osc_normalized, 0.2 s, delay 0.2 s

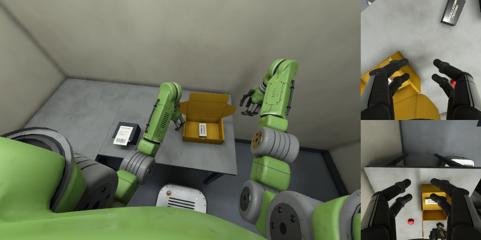R 588 -266 177, -1 14 -99, -100 -8 0, 40, tips 19 -28 147, 18 28 147, -18 28 147, -18 -28 147. L 466 115 109, 1 -1 -100, 48 88 -1, 51, tips 19 33 147, 18 -34 147, -18 -33 147, -18 33 146. Base. Head 10 58. Camera 102 12 751, 52 9 -85, 17 -98 0

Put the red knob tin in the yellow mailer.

[0.002, 0.002, -0.001, 0.000, 0.000, 0.000, 0.36, 0.000, 0.000, 0.000, 0.000, 0.000, 0.000, 0.000, 0.000, 0.000, 0.000, 0.000, 0.000, 0.295, 0.116, 0.013, 0.001, -0.006, -0.397, 0.19, 0.000, 0.000, 0.000, 0.000, 0.000, 0.000, 0.000, 0.000, 0.000, 0.000, 0.000, 0.000, 0.000, 0.000, 0.000, 0.000, 0.000]
